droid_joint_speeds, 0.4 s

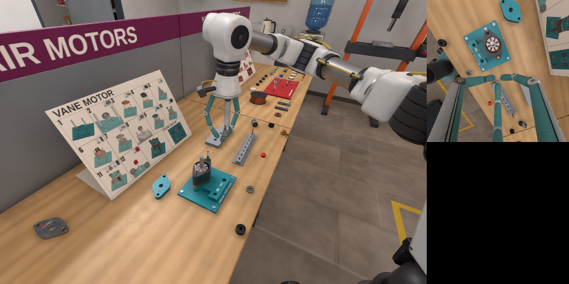R joints 96 73 -76 106 -86 105 -67, 455 -347 1008, 1 -1 -100, 19 -98 2, 14, tips 0 -14 200, 12 7 200, -11 6 199. Torso joints 311. Base. Camera 462 168 1377, 3 -79 -61, -100 -6 4

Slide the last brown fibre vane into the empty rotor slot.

[-0.12, 0.64, 0.05, 0.04, -0.01, -0.07, 0.02, 0.92, 0.000, 0.000, 0.000, 0.000, 0.000, 0.000, 0.000, 0.000, 0.000, 0.000, 0.000, 0.000, 0.000]
